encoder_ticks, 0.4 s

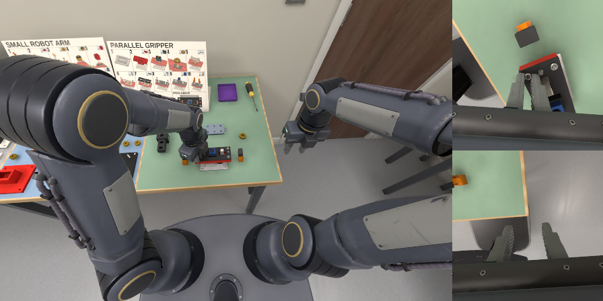R joints 13 1 16 119 -23 62 14, 337 -249 172, 0 0 -100, 0 -100 0, 40. L joints -51 36 -34 114 0 42 83, 385 78 77, 1 1 -100, 89 -47 0, 9. Torso joints 432. Base. Head -4 58. Camera 41 -6 671, 53 -4 -85, -7 -100 0
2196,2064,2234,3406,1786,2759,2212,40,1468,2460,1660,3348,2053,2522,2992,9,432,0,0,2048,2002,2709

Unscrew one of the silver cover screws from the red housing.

2196,2064,2234,3406,1786,2759,2212,40,1474,2458,1666,3349,2053,2521,2980,24,432,0,0,2048,2001,2709
